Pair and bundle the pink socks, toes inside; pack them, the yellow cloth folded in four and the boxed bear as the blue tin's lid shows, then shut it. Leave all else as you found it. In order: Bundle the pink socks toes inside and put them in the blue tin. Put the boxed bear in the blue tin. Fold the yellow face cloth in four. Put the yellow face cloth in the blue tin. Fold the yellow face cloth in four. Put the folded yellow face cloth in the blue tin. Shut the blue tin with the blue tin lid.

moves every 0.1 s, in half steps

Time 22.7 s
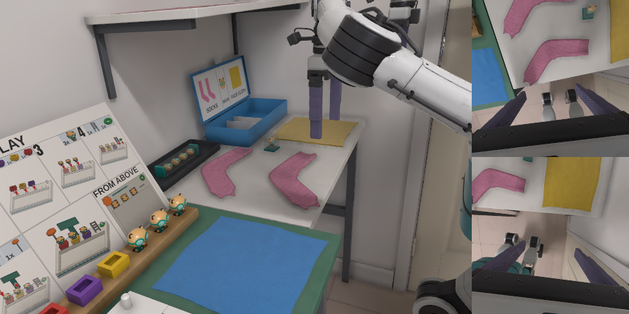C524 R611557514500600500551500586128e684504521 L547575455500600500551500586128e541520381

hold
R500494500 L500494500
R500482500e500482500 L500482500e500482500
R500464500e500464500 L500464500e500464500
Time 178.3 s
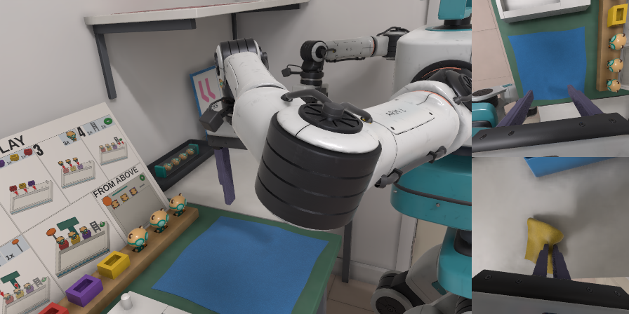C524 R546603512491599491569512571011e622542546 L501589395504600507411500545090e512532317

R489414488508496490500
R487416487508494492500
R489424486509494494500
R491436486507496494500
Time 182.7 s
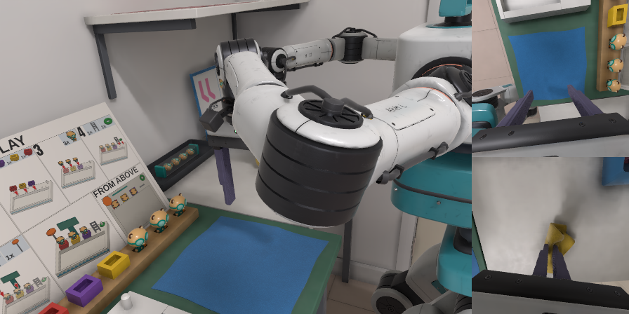C524 R518604478501600500563499578011e580538523 L501589395504600507411500545090e512531317

R466524459
R474522467
R477522472
R480520476499500502510
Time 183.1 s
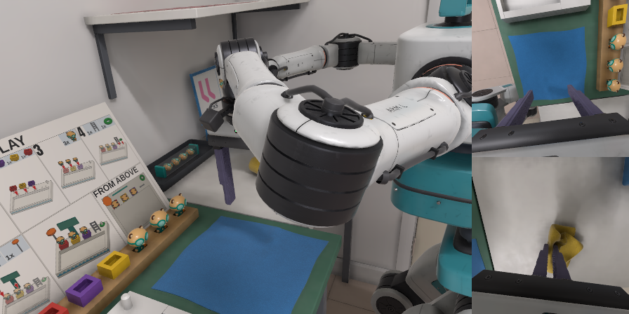C524 R512609471501600501563499578011e574540515 L501588395504600507411500545090e512531317

R486514483499500502504
R491508488500500500520
R494506491500500500500
R494504491498500500525
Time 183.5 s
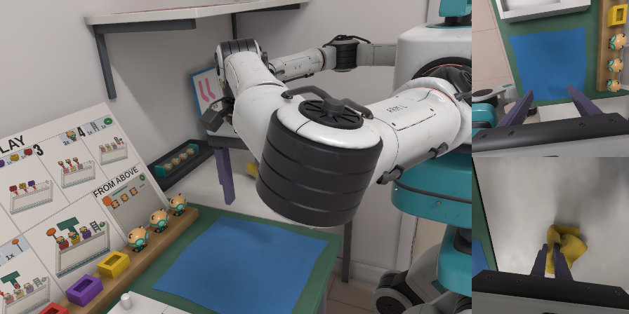C524 R510610469500600500563500578016e571541511 L501588395504600508411500545090e512531317

R492502492
R492496492
R497464497
R503432503500500502500
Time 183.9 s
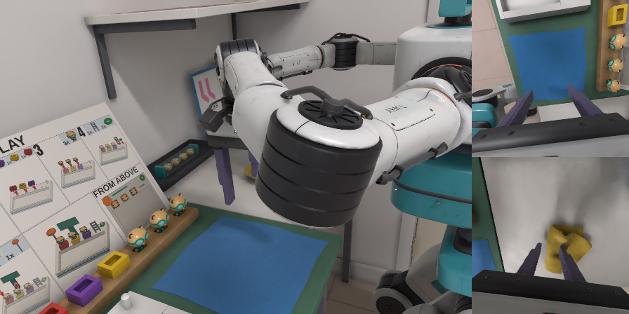C524 R509604467500600500563500578046e570540510 L501589395504600507411500545090e512531317

R521438528505500505500
R540464550508500508500
R546484557506500509500
R543492554506500509497
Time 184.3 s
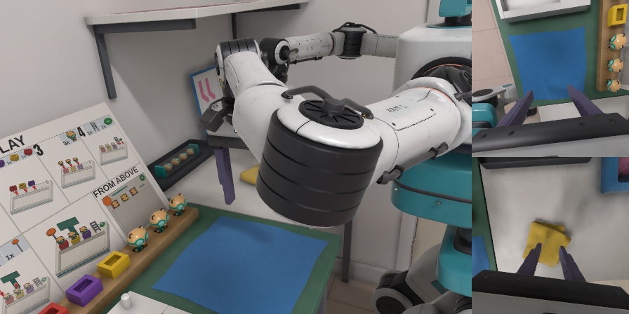C524 R517597477494600505563501578046e578534520 L501588395504600508411500545090e512531317

R535494545506500507497
R529496536505500503497
R526498531505500503497
R523498528
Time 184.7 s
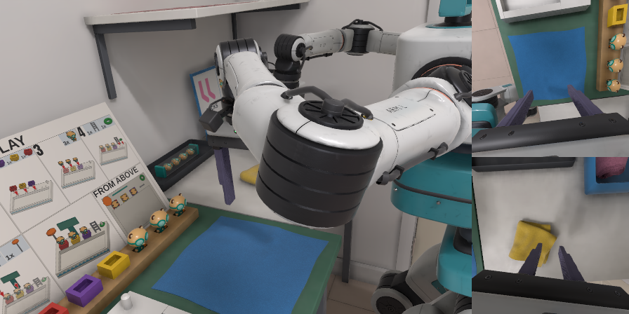C524 R523596485489599508563500578043e586533528 L501588395504600508411500545090e512531317

R512498516502500501500
hold
R500500500
hold
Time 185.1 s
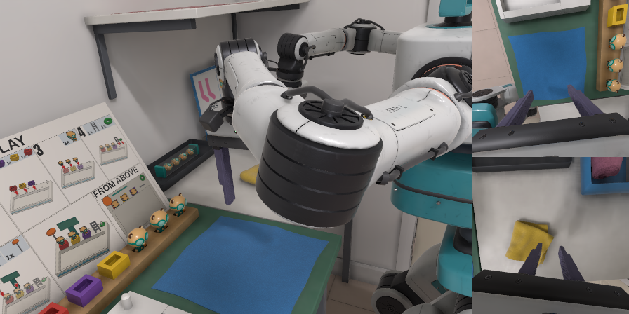C524 R524596486489599509563500578043e588533530 L501588395504600508411500545090e512531317

R500502498500502500506
R490508482508510506500
R479514464515518513512
R475516452516522515500
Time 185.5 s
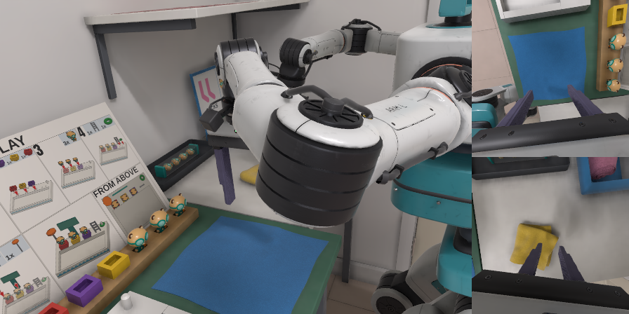C524 R521598481484597517570499572049e584532526 L501588395504600507411500545090e512531317

R475516454516524515518
R476516456518522516500
R476518458518522516503
R480524468513518513500
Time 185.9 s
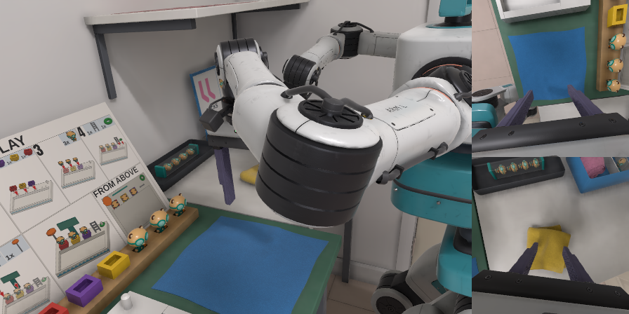C524 R516602472478592533581499558064e573532513 L501588395504600507411500545090e512531317

R483530479509512510500
R488534493503506505500
R494532501500502502500
R497526505
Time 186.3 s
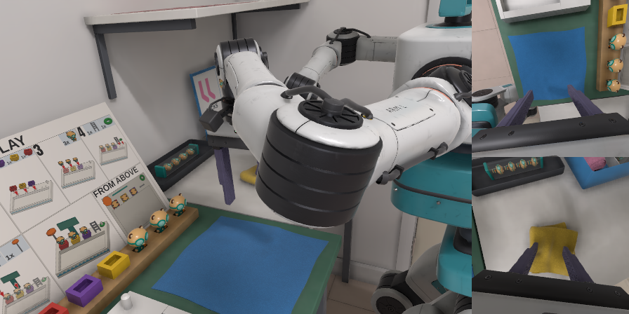C524 R514609470476590537584500555064e570535508 L501588395504600507411500545090e512531317

R497522505
R497514503
R496508501500500500490
R496506499500500500490
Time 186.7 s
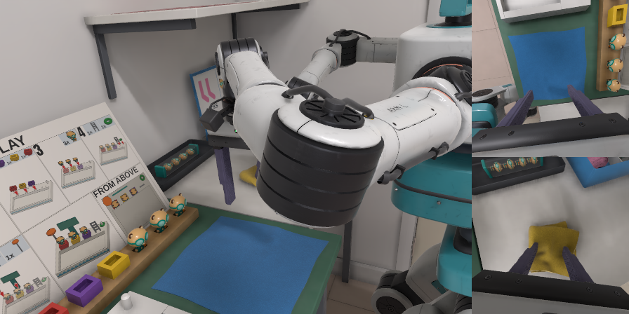C524 R513611471476590537584500554064e569537508 L501588395504600508411500545090e512531317

R496506499500500500490
hold
R496506499
hold
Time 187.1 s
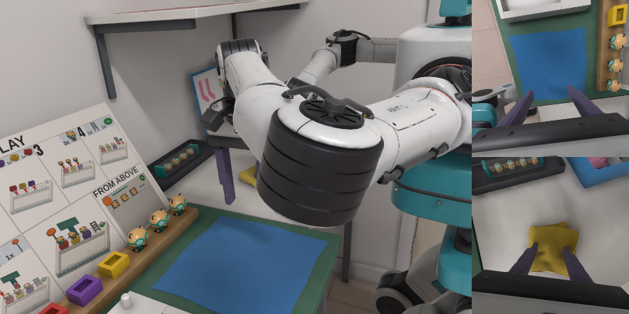C524 R513611471476590537584500554064e569537507 L501588395504600508411500545090e512531317

R495506497
R498506499498498500490
R500506498498498500490
R500506498500500498490
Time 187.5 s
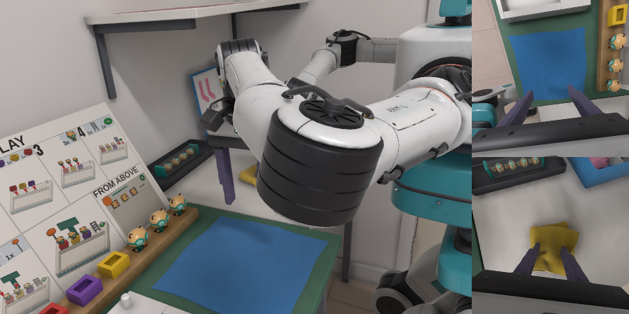C524 R512611470476590537584500555055e569537507 L501588395504600508411500545090e512531317

R500506498500500498490
R500506500500500500490
R500506500498500500490
R500506500498498500490
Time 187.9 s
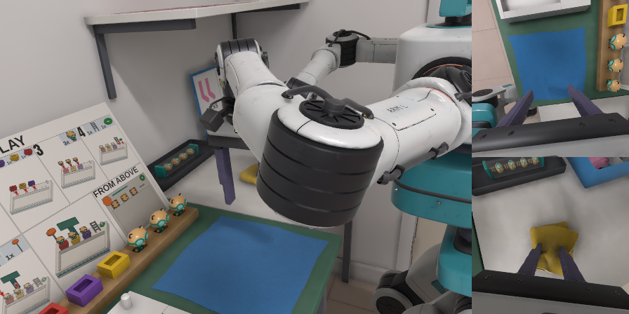C524 R512611470476590537584500554042e569537507 L501588395504600508411500545090e512531317

R500506500500498498490
R502506500500500498490
R502506500500500500490
R500506500500500500490
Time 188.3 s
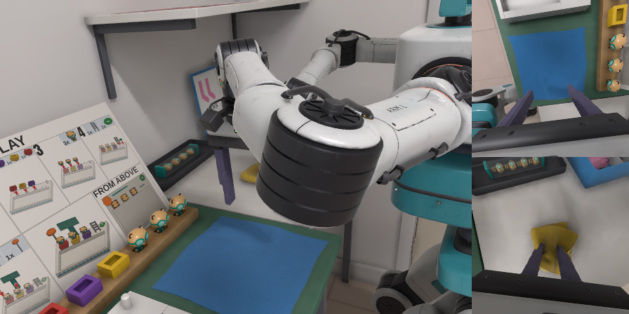C524 R512610470476589537584500555030e569537507 L501588395504600508411500545090e512531317

hold
R502506500498500499490
R502506500498500499490
R500506500500500498490
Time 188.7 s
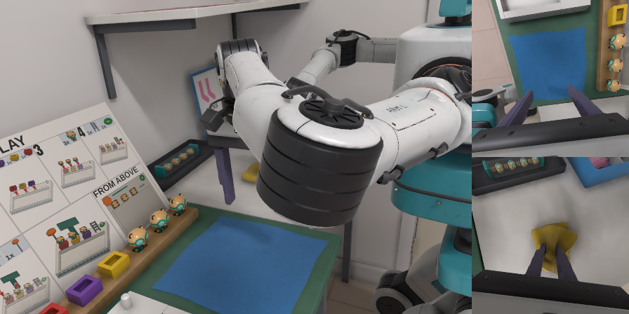C524 R512610470476590537584500554021e569537507 L501588395504600508411500545090e512531317

hold
R500506500500498500490
R502506500498498500490
R502508500498500500491
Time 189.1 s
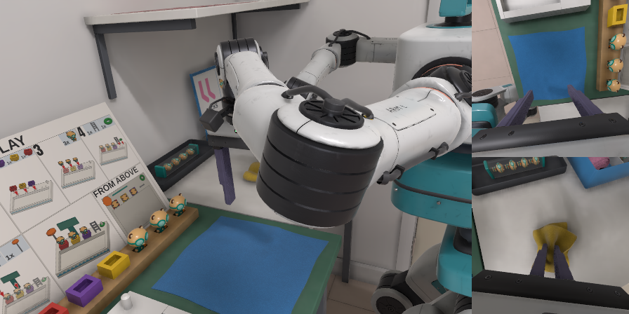C524 R512610470475590537584500555017e569537507 L501588395504600508411500545090e512531317

R500508500500500498491
R500506500500500498492
R500506500500500500492
R500508500498500500492
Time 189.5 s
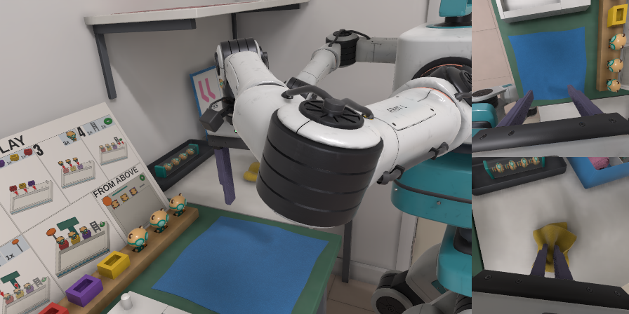C524 R512610470476590537584500555016e569537507 L501588395504600508411500545090e512531317

hold
hold
R505464505
R509422514
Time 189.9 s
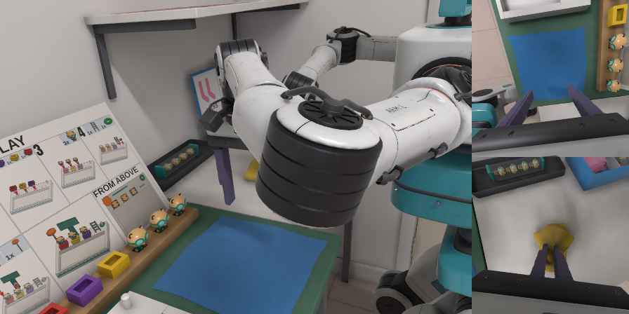C524 R513605471475590536583500555016e570535508 L501589395504600508411500545090e512531317

R517410537502496500500
R522422559504492501500
R523438575505490503500
R526450584505488503500
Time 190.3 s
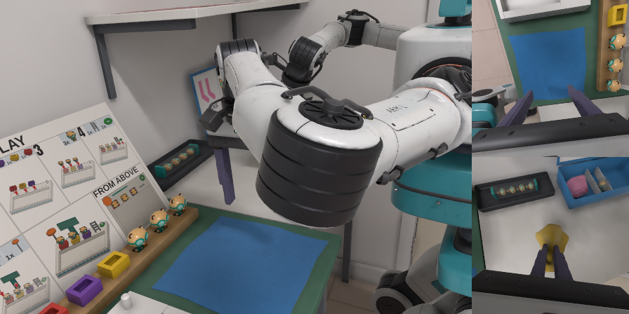C524 R518589485472588537580501560016e579525519 L501588395504600508411500545090e512531317

R527464592505490503500
R528476596505492503500
R528486596505494503500
R529492598505492503500
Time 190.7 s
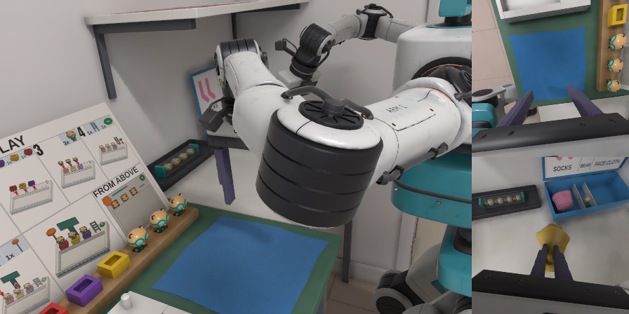C524 R524584506467587538576501565016e595523533 L501588395504600508411500545090e512531317

R527494598505492503500
R527494598505492503500
R527494598505492505500
R529494598505492505500
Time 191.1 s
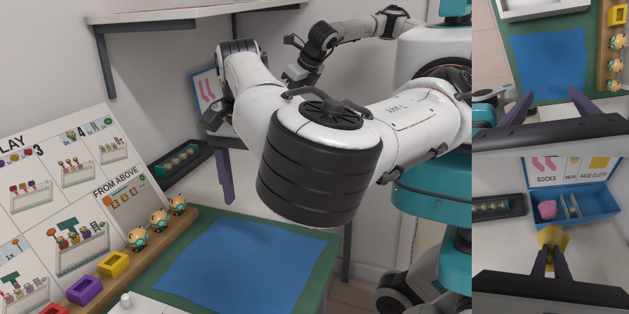C524 R530583528462584539572501569016e615525543 L501588395504600508411500545090e512531317

R529494600505492505500
R527494600505492505500
R527494598505492505500
R529494598505492503500
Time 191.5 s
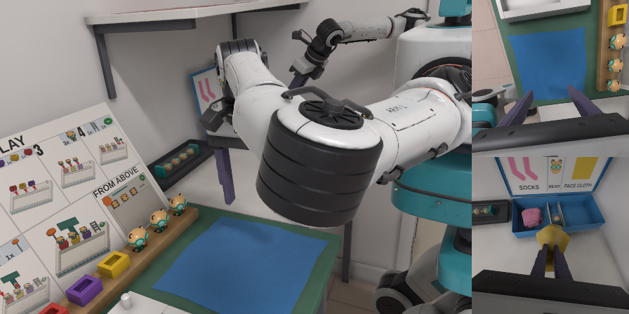C524 R536582550458582539568500573016e634529547 L501588395504600508411500545090e512531317

R529494598505492503500
R525494599505492505500
R517494601505492505500
R505494601505492505500
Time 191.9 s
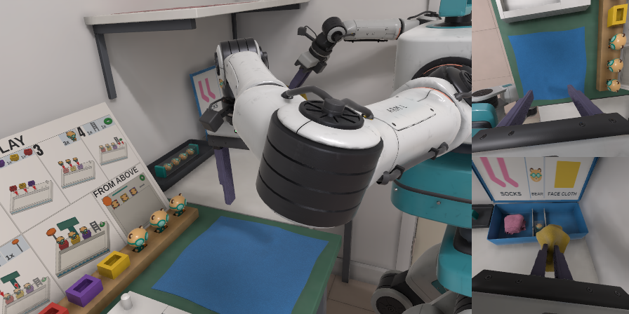C524 R541580572453579539564500577016e647533546 L501588395504600508411500545090e512531317

R484496598
R466498594503496503500
R448498586502498501500
R438498578e422494501
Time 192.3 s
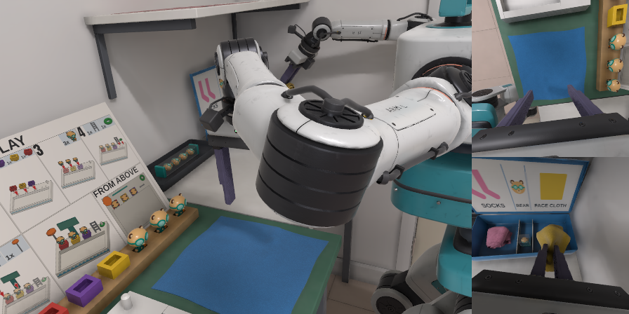C524 R533580592452578539563500578016e640534547 L501588395504600507411500545090e512531317

R433498567e417492497
R438498559
R448498549
R456498539
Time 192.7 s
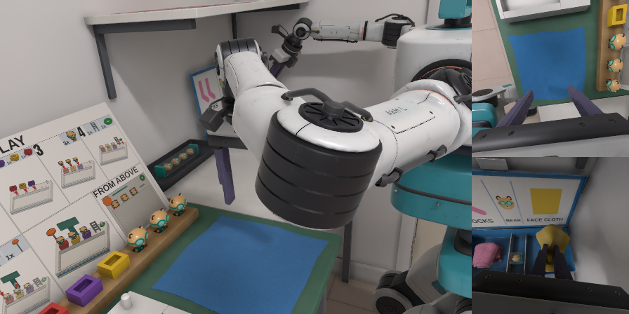C524 R521580605452578539563500577016e623533546 L501588395504600508411500545090e512532317

R464498531
R471500525
R482500512
R492500502
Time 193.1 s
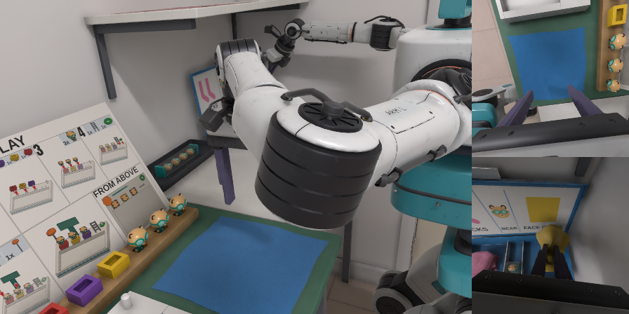C524 R516580609452578540563500577016e612534543 L501588395504600507411500545090e512532317

hold
hold
R500500500
hold
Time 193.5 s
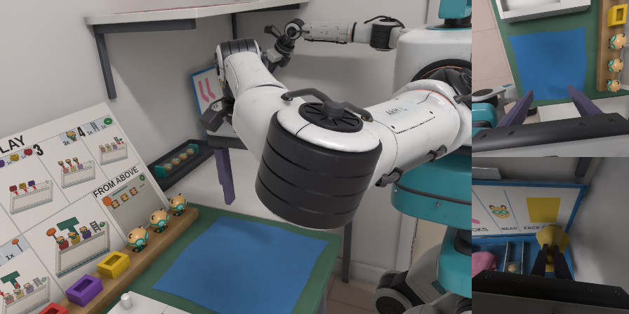C524 R516580609451578540563500577016e612534543 L501588395504600507411500545090e512532317

hold
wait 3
R505540503
R510578508
R510590508
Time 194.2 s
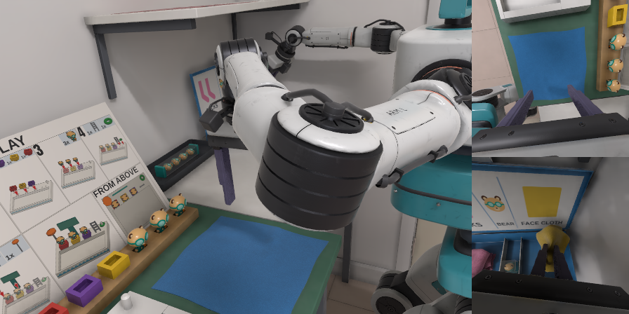C524 R517588610452578540563500577016e613537544 L501588395504600508411500545090e512532317

R504578501
R494560485
R484544475500496500500
R482534473
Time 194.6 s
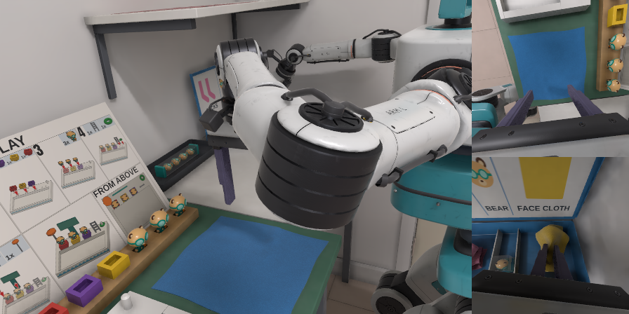C524 R516602608451578540563500578016e614543544 L501588395504600508411500545090e512532317

R485532479
R491530488
R497528495500500500512
R500518498
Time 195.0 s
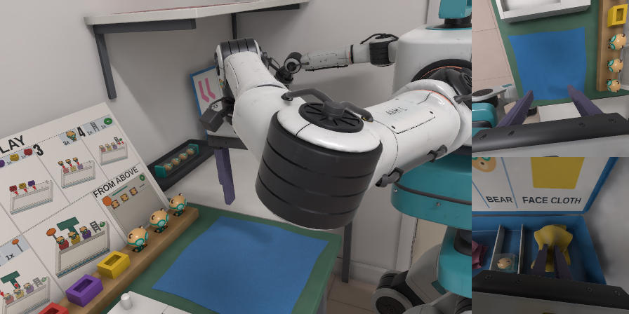C524 R514608605451578540563500578016e612546543 L501588395504600508411500545090e512532317

R501508498500500500539
hold
R502504500498498499540
R502502501498500499540
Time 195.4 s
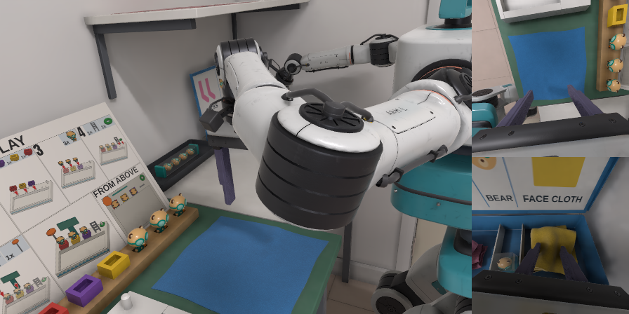C524 R514608605451578540563500578059e612546543 L501588395504600508411500545090e512532317

R500502502500500500523
R500502500
hold
hold
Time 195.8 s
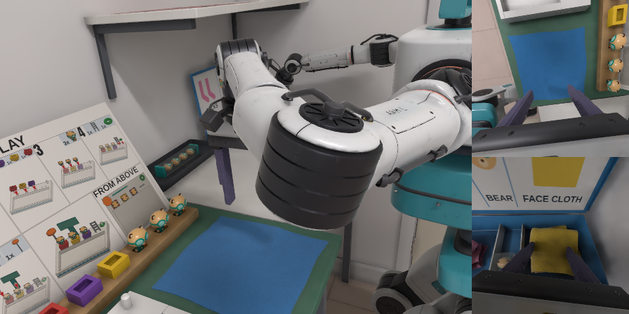C524 R514609605451577540563500578082e613546543 L501588395504600508411500545090e512532317

R506466499
R511430495
R508412492
R499416486500496500494
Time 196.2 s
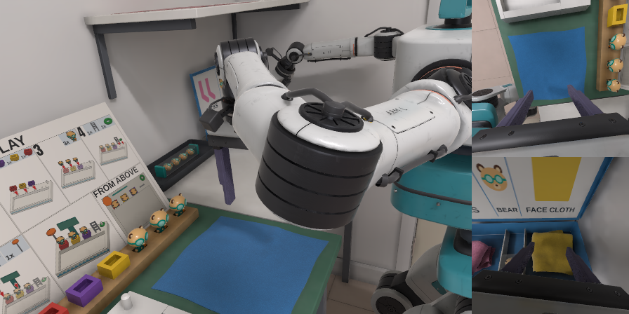C524 R515596604451577540563500578082e616540544 L501588395504600508411500545090e512532317

R485426479503488503500
R471436472506478509490
R462442468507474511500
R462448468507474511500
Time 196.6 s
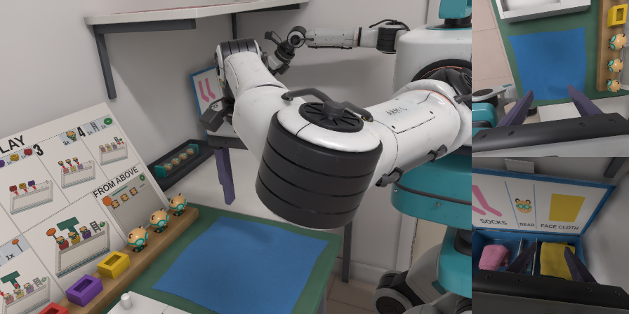C524 R510582598442573535551500586072e618536545 L501588395504600508411500545090e512532317

R475466479504484507500
R492488494
hold
hold
hold
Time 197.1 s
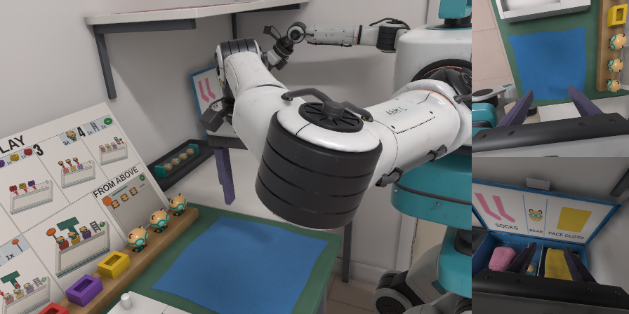C524 R507577595437571532545500589072e618536545 L501588395504600508411500545090e512532317

hold
R484482500507500513500e513494501
R469462497512500526500
R464454496515500531500
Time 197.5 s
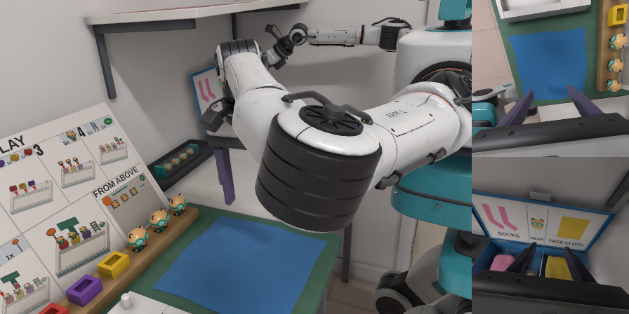C524 R502572595429560536545500589072e620535545 L501588395504600508411500545090e512532317

R462454496515500531500
R462456496515500531500
R462454494515500531500
R463454492515500531500
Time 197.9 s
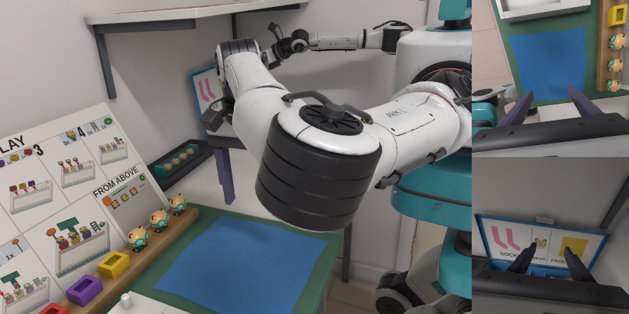C524 R494562594418537542546500589072e622538546 L501588395504600508411500545090e512532317

R463454492515498531500
R464456494516498533500
R464456496515500531500
R464464502514502525500
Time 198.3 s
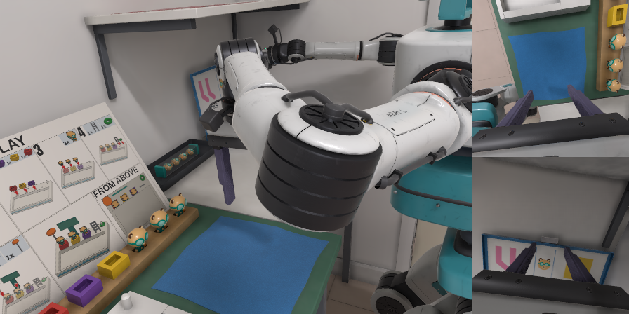C524 R486552593411513544545500589072e620547545 L501588395504600508411500545090e512532317

R461472509511502520500e457552481
R464486514e455534482
R469496515503500503500e459516483
R472500513e464504486
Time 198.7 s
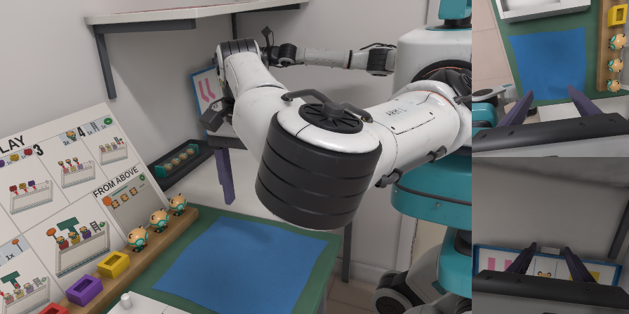C524 R478549595411505545545500589072e610553542 L501588395504600507411500545090e512532317

R478502511500500500486e471498488
R487502507e482496494
R495500503500502500472
R496498501
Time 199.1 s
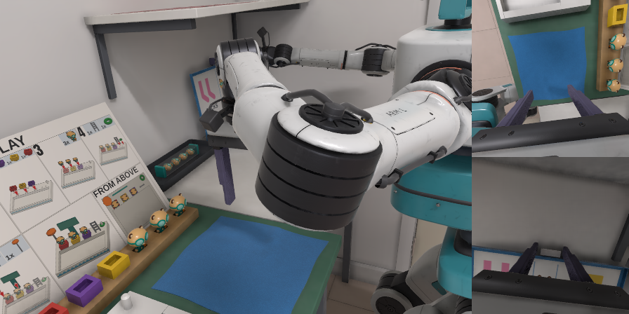C524 R476550597411505545545500589054e606553540 L501588395504600508411500545090e512532317

R499500502500500500500
hold
hold
R500500500500500500494
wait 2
R531498485497500497500
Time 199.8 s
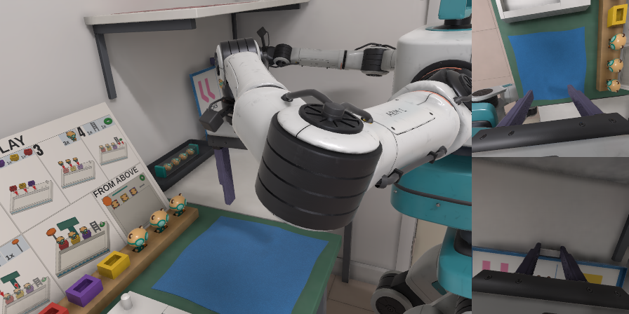C524 R476550596411506545545500589050e606553540 L501588395504600508411500545090e512532317

R565498469496500491500
R579506461493500487500
R575514460493500487500
R573522461495498487500
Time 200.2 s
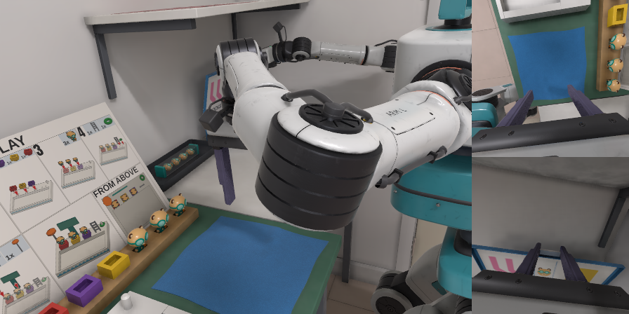C524 R493551588412515545546500589050e623552545 L501588395504600508411500545090e512532317

R572530463493498489500
R570540463493498487500
R566546464493500487500
R562556467493500485500
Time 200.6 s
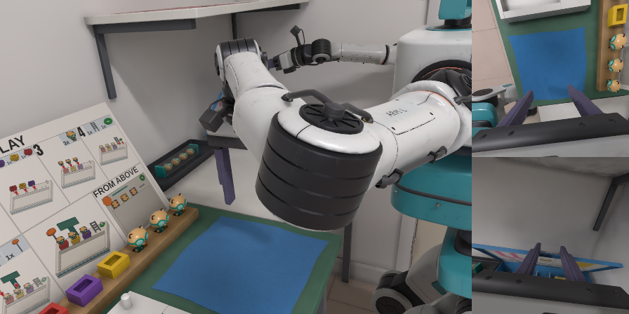C524 R508560581414524545546500589050e639553546 L501588395504600508411500545090e512532317

R557564470493498485500
R551572474493500485500
R546576477492500483500
R539580481492498483500
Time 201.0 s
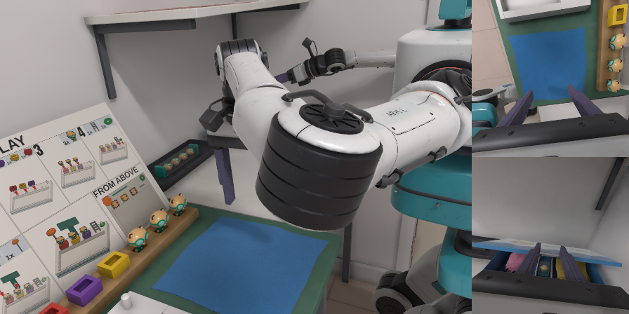C524 R519575575416535542545500589050e650553545 L501588395504600508411500545090e512532317

R531584485493500485500
R524580486493500487500
R517566492496500491500
R507540496497500495500
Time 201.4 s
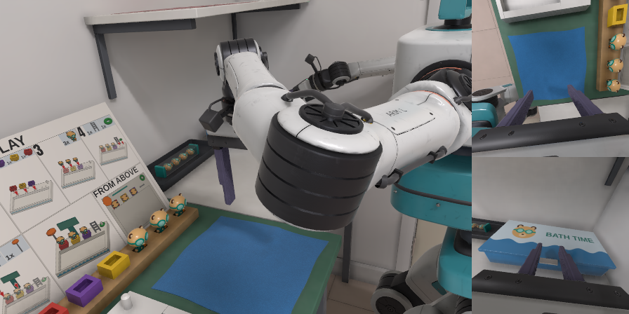C524 R524591572419543541545500589044e653555544 L501588395504600508411500545090e512532317

hold
hold
R522484481495500489539
R544472461489500480540
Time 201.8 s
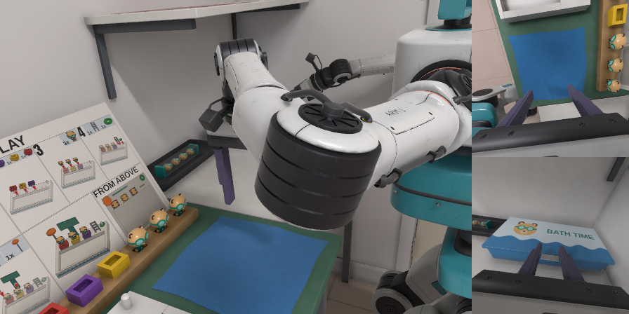C524 R527589570422548540545500589044e654554544 L501588395504600507411500545090e512532317

R552468457489500478540
R544474461491500479540
R536478469492500481529
R529482475493500485515
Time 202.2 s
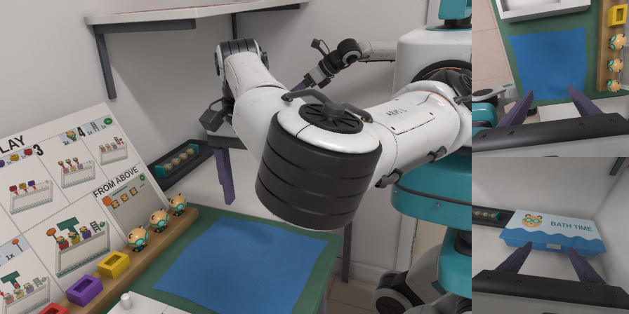C524 R536583562430562536546500589100e658548544 L501588395504600507411500545090e512532317

R526484478493498487500
R522486481495498489500
R512490489497500495500
hold
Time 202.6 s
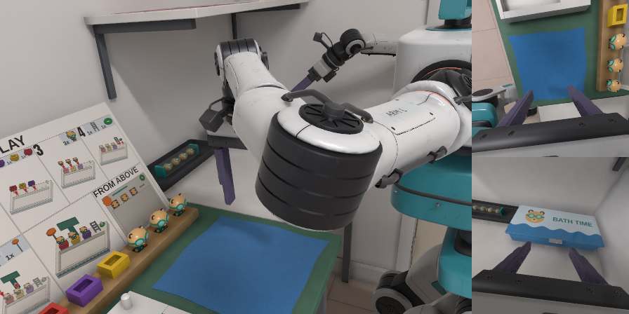C524 R540581559434567534545500589100e659546544 L501588395504600508411500545090e512532317

R500500500
hold
hold
hold
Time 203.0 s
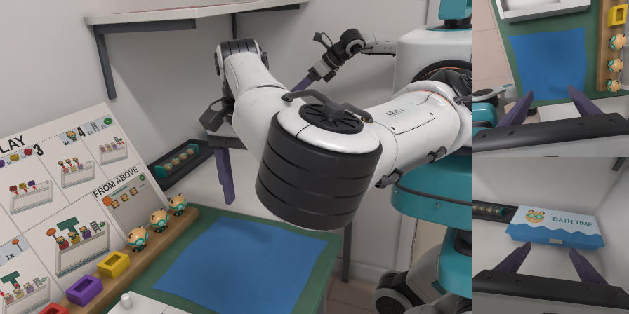C524 R540581559433567534545500589100e659546544 L501588395504600508411500545090e512532317

hold
hold
hold
